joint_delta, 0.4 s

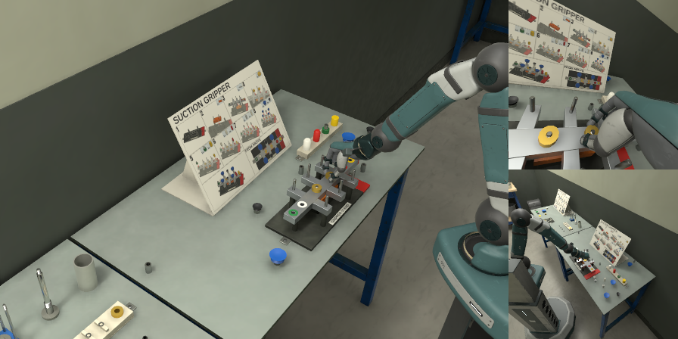R joints 67 14 135 -10 28, 269 -420 916, 31 0 -95, 1 -100 0, 7, tips 16 31 124, 18 62 125, 7 45 63. Torso joints 593. Base. Camera 899 680 1906, -27 -74 -62, -95 31 5

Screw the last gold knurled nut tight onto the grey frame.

R506498502499500493t503528489i505466482m500500500
